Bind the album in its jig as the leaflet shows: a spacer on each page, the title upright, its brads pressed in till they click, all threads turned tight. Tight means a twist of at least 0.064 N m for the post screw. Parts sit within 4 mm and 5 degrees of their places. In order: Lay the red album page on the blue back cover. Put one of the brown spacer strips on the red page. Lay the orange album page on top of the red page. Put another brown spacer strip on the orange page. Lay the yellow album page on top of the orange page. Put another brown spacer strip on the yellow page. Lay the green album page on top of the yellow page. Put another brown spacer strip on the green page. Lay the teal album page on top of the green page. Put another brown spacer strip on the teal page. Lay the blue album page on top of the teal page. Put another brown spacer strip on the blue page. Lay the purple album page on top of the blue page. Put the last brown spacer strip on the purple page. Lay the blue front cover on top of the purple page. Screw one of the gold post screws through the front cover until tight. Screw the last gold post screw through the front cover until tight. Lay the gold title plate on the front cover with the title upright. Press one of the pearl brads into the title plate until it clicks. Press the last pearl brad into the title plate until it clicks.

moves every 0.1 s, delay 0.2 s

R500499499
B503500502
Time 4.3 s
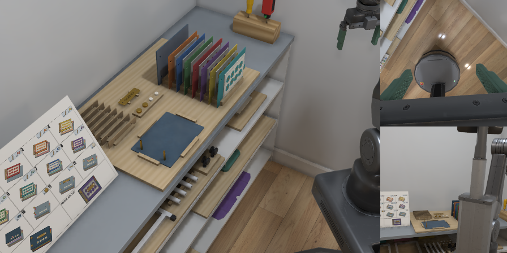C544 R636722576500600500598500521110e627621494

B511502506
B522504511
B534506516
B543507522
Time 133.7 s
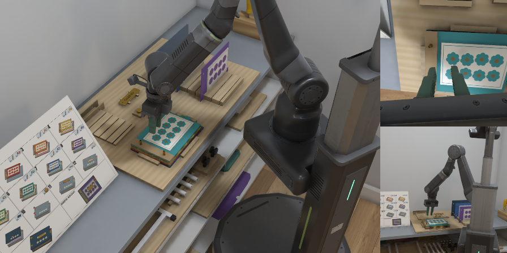C544 R474760529483598494533512594022e541626527

R511472540497481516500
R511473539497481516500
R511473540496480516500
R511474543496479517500
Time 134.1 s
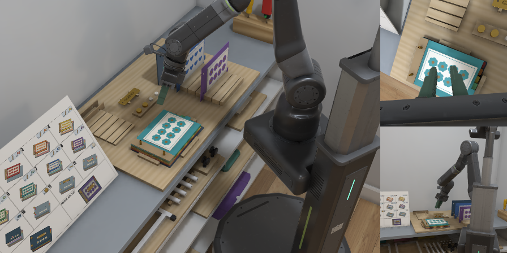C544 R479747547463591480501522598022e556621538

R511477545496478518500
R510483547496477519500
R510490548496477519500
R510494549496478519500
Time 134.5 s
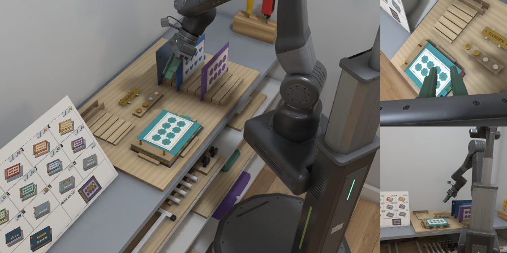C544 R483737565450577461465523591022e559621551

R511497548496479519500
R513499547496480518500
R515503544497481515500
R519508539497484513500
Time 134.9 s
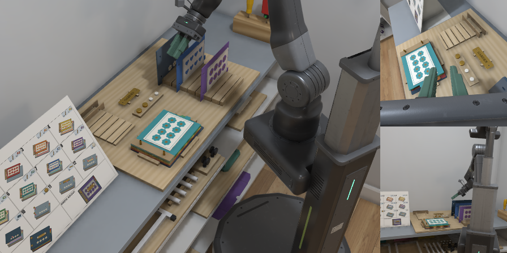C544 R487734587446559439433513573022e552630573

R520510532497488511500
R518510525498491508500
R512507516499494505500
R505504506
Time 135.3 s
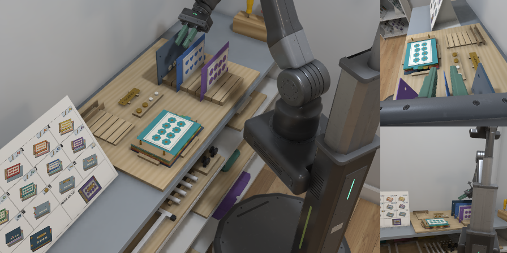C544 R495737603451546426417502556022e549641591

R501501500
hold
hold
hold
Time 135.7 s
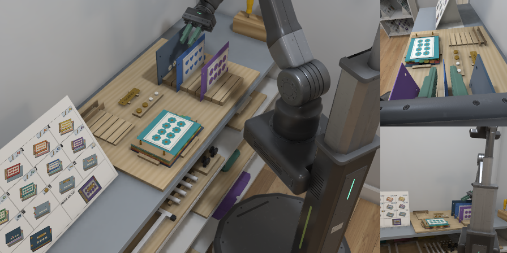C544 R497739606453544424415500553022e549642593

hold
R500499498
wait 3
R500505499
R500511499
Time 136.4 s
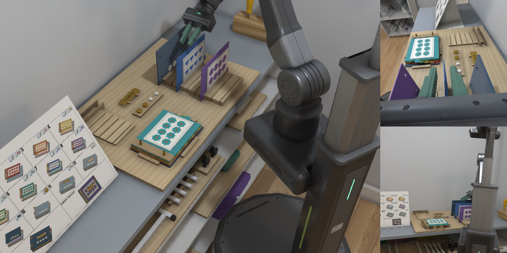C544 R497739606453544424415500553022e549642593

R500517499
R501519499
R501517499
R501512499
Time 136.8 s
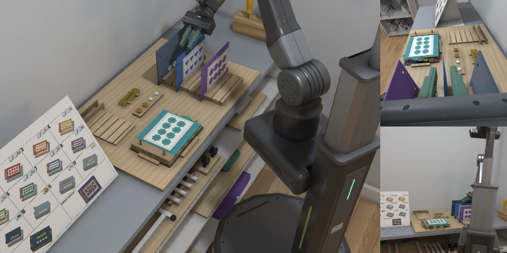C544 R497744606453544424415500553022e547646596

hold
R501501499
R500500499501500500478
R500500500
